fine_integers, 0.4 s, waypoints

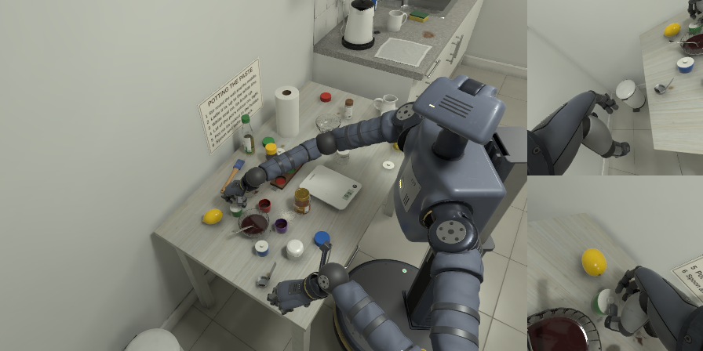R 691 -189 796, 0 0 -100, 93 -38 0, 12, tips 17 27 106, 18 65 107, 6 43 70, -10 40 63, -21 40 56. L 460 280 950, 0 0 -100, -100 9 0, 66, tips 15 -6 125, 24 -88 126, 7 -87 125, -10 -40 66, -21 -40 59. Base. Camera 441 720 1957, 9 -67 -73, -100 -6 -7
69133,-18937,79572,26040,17506,34,1231,1680,2669,10587,1769,6483,10676,639,4317,7021,-962,4044,6256,-2091,3972,5641,46028,27952,94983,21182,-23108,3,6598,1471,-634,12472,2424,-8761,12565,666,-8704,12523,-971,-4004,6615,-2106,-3954,5929,0,0,0

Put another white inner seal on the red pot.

67834,-21490,86174,26029,17664,-117,1421,1755,2595,10649,1770,6705,10807,637,4334,7443,-967,3957,6502,-2113,3926,5925,46007,27931,94996,21184,-23110,3,6622,1483,-553,12464,2421,-8778,12564,669,-8696,12525,-979,-3997,6566,-2158,-3956,5861,-16,-1,0
